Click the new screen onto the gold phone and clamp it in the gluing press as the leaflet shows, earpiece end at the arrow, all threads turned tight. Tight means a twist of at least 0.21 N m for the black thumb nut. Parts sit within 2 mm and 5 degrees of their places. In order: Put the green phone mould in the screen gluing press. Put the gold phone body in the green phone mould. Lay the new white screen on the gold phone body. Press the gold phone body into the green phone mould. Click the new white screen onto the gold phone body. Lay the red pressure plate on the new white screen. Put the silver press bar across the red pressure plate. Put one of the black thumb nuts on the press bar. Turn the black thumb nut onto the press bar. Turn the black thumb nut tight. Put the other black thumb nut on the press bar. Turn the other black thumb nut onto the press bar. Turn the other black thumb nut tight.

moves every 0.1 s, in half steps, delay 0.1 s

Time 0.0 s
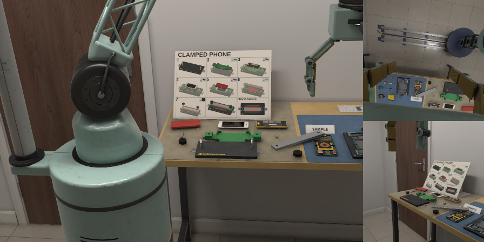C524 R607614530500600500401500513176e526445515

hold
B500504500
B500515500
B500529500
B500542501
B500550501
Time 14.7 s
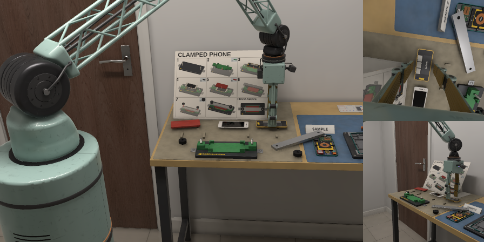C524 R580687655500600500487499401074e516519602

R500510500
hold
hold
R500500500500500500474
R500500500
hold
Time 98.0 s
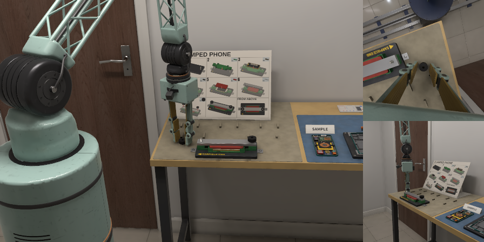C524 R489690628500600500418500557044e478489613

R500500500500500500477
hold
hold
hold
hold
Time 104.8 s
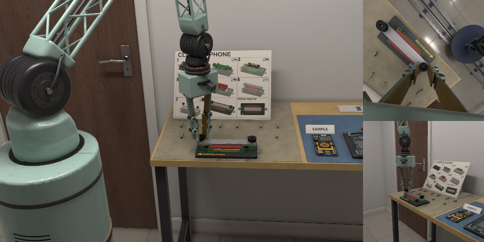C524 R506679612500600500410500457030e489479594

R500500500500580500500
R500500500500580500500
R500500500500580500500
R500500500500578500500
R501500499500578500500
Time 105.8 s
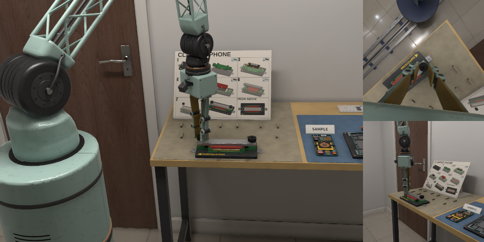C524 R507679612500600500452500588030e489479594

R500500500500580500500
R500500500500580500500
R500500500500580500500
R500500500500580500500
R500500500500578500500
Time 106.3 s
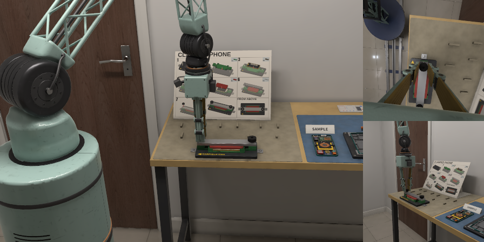C524 R507679612500600500525500597030e489479594

R500500500500578500500
R500500500500580500500
R500500500501580501500
R500500500500580500500
R500500500500580500500
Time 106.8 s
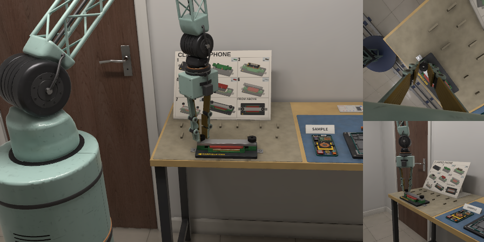C524 R507679612500600500584500554030e489479594

R500500500500580500500
R500500500501580501500
R500500500500580500500
R500500500500580500500
R500500500500572500500
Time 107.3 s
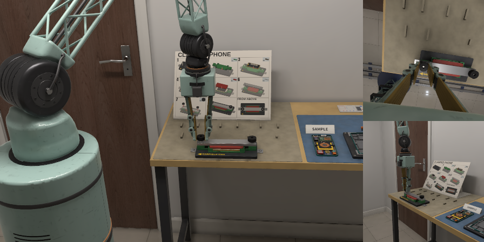C524 R507679612500600500598500481030e489479594

R500500500500554500500
R500500500500536500510
R500500500500516500508
hold
hold
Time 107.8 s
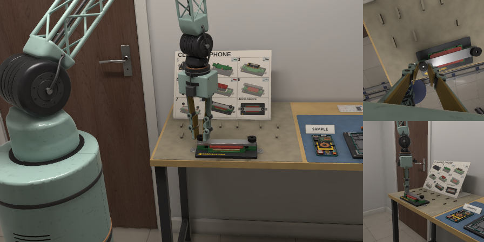C524 R507679611500600500585500447039e489479594

hold
hold
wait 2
R500500500500466500500
R501500501500432500500
R501500501500420500500
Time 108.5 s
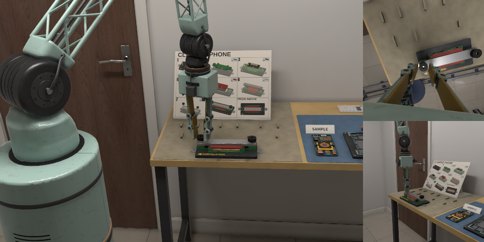C524 R506679612500600500590500456038e489479594

R500500500500420500500
R500500500500420500500
R500500500500418500500
R500500500500420500500
R500500500500420500500
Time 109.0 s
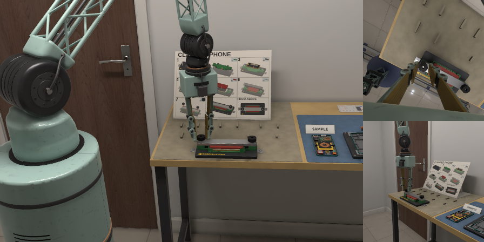C524 R507679612500600500595500530038e489479594

R500500500500420500500
R500500500499420499500
R499500499499420499500
R500500500500420500500
R500500500500420500500
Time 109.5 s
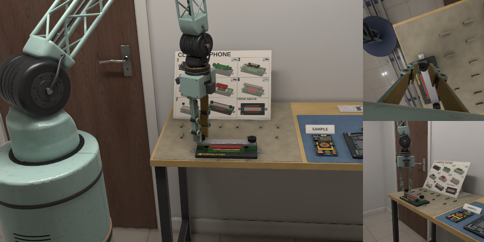C524 R507679612500600500548500588038e489479594

R500500500500420500500
R500500500500420500500
R500500500500420500500
R500500500500420500500
R500500500500420500500
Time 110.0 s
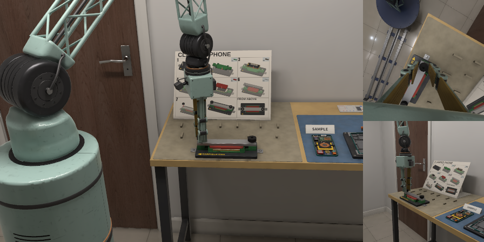C524 R507679612500600500474500597038e489479594

R500500500500420500500
R500500500500420500500
R500500500500420500500
R500500500500420500500
R500500500500420500500
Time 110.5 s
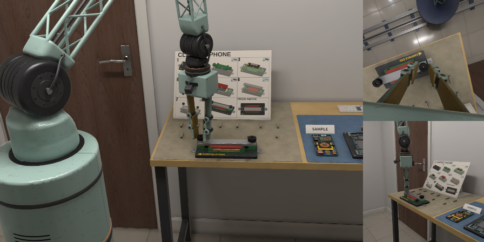C524 R507679612500600500414500552038e489479594

R500500500499420499500
R500500500499420499500
R500500500500420500500
R500500500500420500500
R500500500500418500500
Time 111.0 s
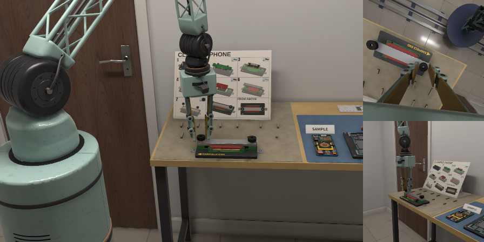C524 R506679612500600500402500479038e489479594

R500500500500420500500
R501500499500420500500
R500500500500420500500
R499500501500420500500
R500500500500420500500
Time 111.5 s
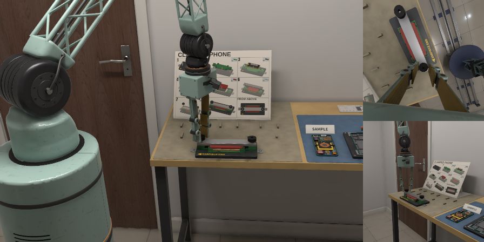C524 R507679612500600500445500417038e489479594

R500500500500420500500
R500500500500420500500
R500500500500420500500
R500500500500420500500
R500500500500432500483
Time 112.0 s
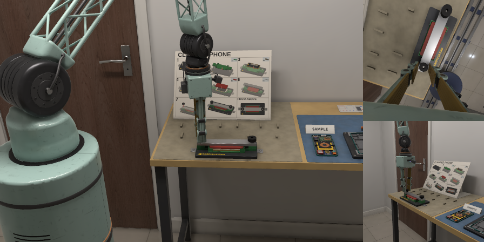C524 R507679612500600500518500402038e489479594

R500500500500464500500
hold
R500500500500500500500
hold
hold
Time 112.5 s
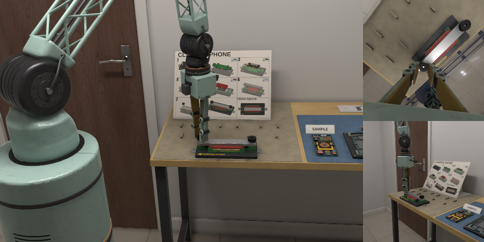C524 R507679612500600500548500412030e489479594

R500500500500514500500
R500500500500544500500
R500500500500570500500
R500500500500582500500
R500500500500582500500
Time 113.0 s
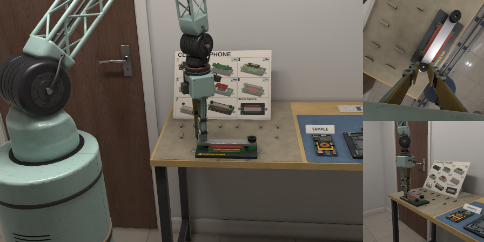C524 R507679612500600500520500402030e489479594

R500500500500582500500
R500500500500582500500
R500500500500580500500
R500500500500580500500
R500500500500582500500
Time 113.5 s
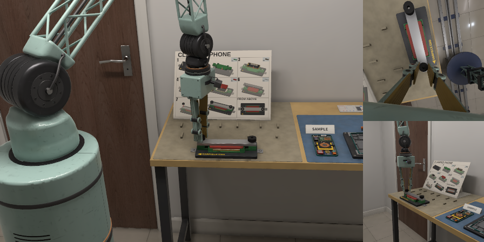C524 R507679612500600500445500416030e489479594

R500500500500582500500
R500500500500582500500
R500500500500582500500
R500500500500582500500
R500500500500580500500
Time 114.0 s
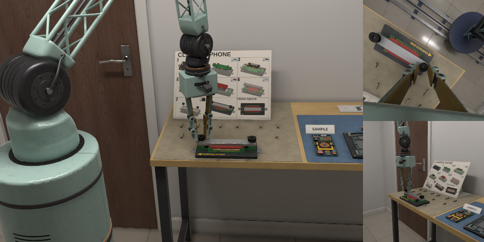C524 R507679612500600500402500479030e489479594

R500500500500580500500
R500500500500582500500
R500500500500582500500
R500500500500582500500
R500500500500582500500
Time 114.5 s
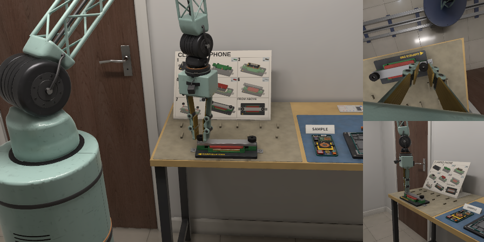C524 R507679612500600500415500553030e489479594

R500500500500580500500
R500500500500582500500
R500500500500582500500
R500500500500582500500
R500500500501580499500
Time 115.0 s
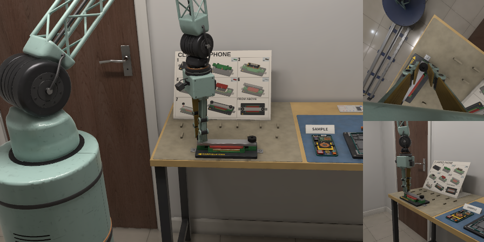C524 R507679612500600500477500597030e489479594

R500500500500582500500
R500500500500582500500
R500500500500582500500
R500500500500582500500
R500500500500582500500
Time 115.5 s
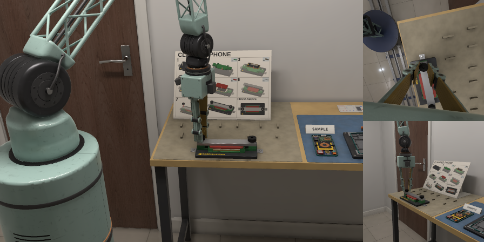C524 R507679612500600500551500586030e489479594

R500500500500582500500
R500500500499580499500
R500500500501580501500
R500500500503582500500
R500500500499582499500
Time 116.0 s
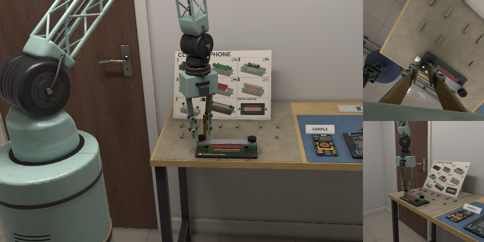C524 R507679612499600500597500526030e489479594

R500500500499580499500
R500500500501578499500
R500500500503564500500
R500500500499542501510
R500500500500520500508
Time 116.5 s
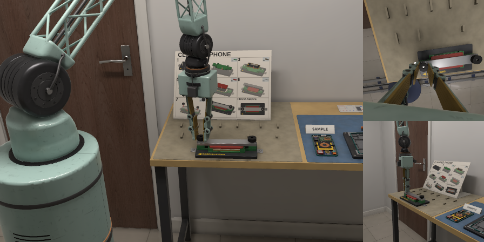C524 R507679612500600501590500456030e489479594

R500500500500508500500
hold
hold
hold
R500500500500464500500
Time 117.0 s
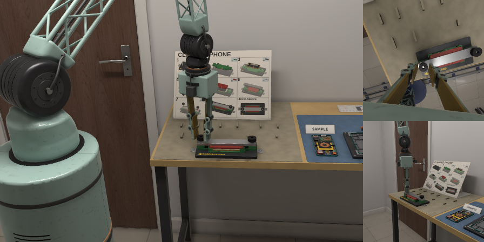C524 R507679612500600500585500447038e489479594

R500500500500430500500
R500500500500420500500
R500500500500420500500
R500500500500420500500
R500500500500420500500
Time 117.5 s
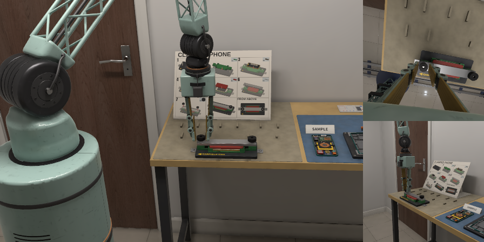C524 R507679612500600500600500500038e489479594

R500500500500420500500
R500500500500420500500
R500500500500418500500
R500500500500420500500
R500500500500420500500
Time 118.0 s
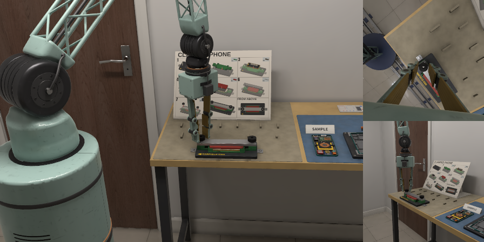C524 R507679612500600500572500569038e489479594

R500500500500420500500
R500500500500420500500
R500500500500420500500
R500500500500420500500
R500500500500420500500
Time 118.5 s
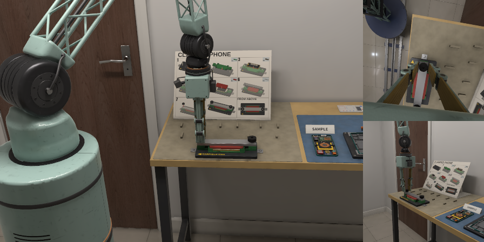C524 R507679612500600500504500600038e489479594

R500500500500420500500
R500500500500420500500
R500500500500420500500
R500500500500420500500
R500500500500420500500
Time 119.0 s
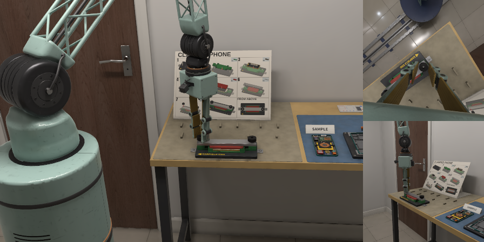C524 R507679612500600500434500575038e489479594

R500500500500420500500
R500500500500420500500
R500500500500420500500
R499500499500420500500
R499500499500420500500
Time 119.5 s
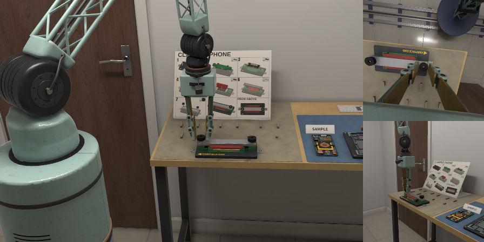C524 R507679612500600500400500508038e489479594

R500500500501420499500
R501500501500420500500
R500500500500420500500
R500500500500420500500
R501500499500420500500
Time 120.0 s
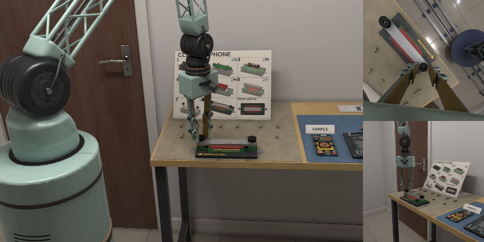C524 R507679612500600500422500437038e489479594

R500500500500420500500
R500500500500420500500
R500500500500420500500
R500500500500420500500
R500500500500420500500
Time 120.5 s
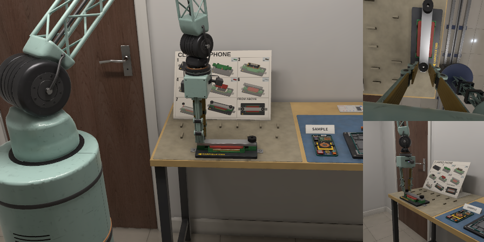C524 R507679612500600500487500401038e489479594

R500500500500420500500
R500500500500432500483
R500500500500464500500
R500500500500490500500
R500500500
